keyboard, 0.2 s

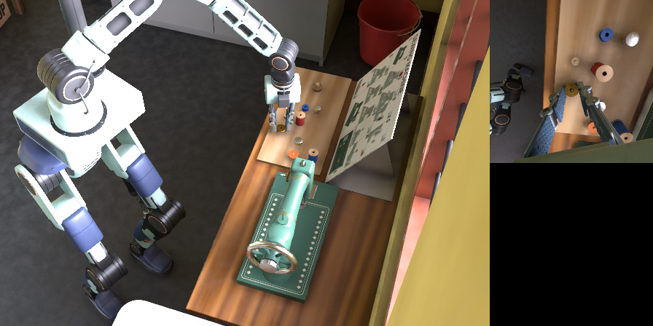R 77 1506 1279, 0 100 0, 100 0 6, 27. Base. Camera 1547, -2 80 60, 100 2 0

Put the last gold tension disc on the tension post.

> x9
